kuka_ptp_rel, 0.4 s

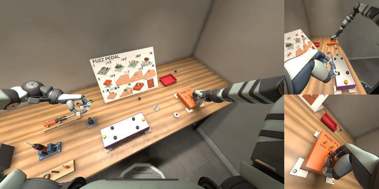R joints 125 34 -1 97 -5 7 -39, 551 -355 46, 0 0 -100, 100 9 0, 12, tips 16 23 90, 14 57 92, 5 38 60, -8 35 54. L joints 153 41 -21 110 -45 -58 -32, 356 242 232, -56 -51 -66, -66 75 -1, 0, tips 14 -34 90, 16 -42 92, 5 -37 56, -8 -35 50. Torso joints 739. Base. Head 0 52. Camera 130 0 646, 62 0 -78, 0 -100 0

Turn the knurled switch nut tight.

R: GRIP(9.2)
R: SET_thumb({thumb_x -14.5, thumb_y 1.9, thumb_z -0.1})
R: SET_index({index_x 12.1, index_y -4.6, index_z -0.4})
